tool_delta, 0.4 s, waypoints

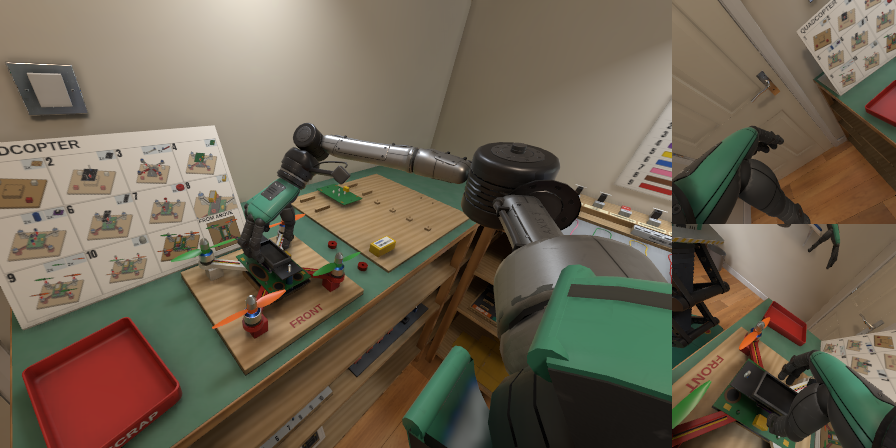R -94 344 443, 0 100 -1, -72 -1 -69, 49, tips 15 15 124, 24 78 125, 7 79 125, -10 40 66, -21 39 60. L -464 218 -37, -1 100 1, 71 1 -71, 96, tips 15 12 123, 21 -106 124, 4 -106 125, -13 -107 122, -28 -104 102. Base. Head -46 26. Camera 1304, 5 52 85, 99 -10 0

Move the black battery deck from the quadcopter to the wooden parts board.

R500500500500500500474t501515498i499491499m500491498r500500498l500501498 L500500500 B500500500 E501500
